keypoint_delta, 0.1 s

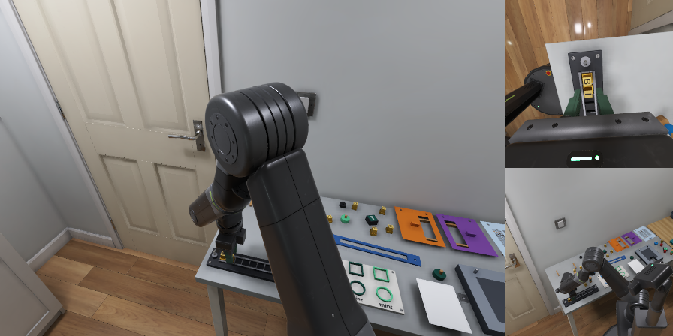R -64 663 487, 0 100 0, 25 0 97, 28. Base. Camera 1506, 0 57 82, 100 0 0

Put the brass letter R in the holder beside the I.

R521470505504499498496499500 B500500500
